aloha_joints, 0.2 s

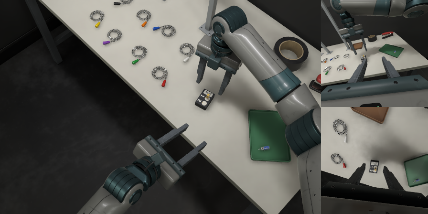R joints 63 53 -41 57 69 -104 72, 649 -608 73, -3 12 -99, -97 -23 0, 68. L joints 73 -7 -89 77 -96 25 -17, 548 -414 140, 1 -91 -42, -100 2 -6, 58. Torso joints 670. Camera 345 -110 1019, 33 -31 -89, -69 -73 -1
[1.277, -0.124, -1.545, 1.343, -1.669, 0.433, -0.292, 0.45, 1.094, 0.931, -0.722, 0.989, 1.199, -1.813, 1.250, 0.53, 0.670]

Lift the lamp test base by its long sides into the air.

[1.276, -0.124, -1.545, 1.342, -1.667, 0.433, -0.294, 0.45, 1.096, 0.930, -0.724, 0.984, 1.195, -1.807, 1.244, 0.53, 0.670]
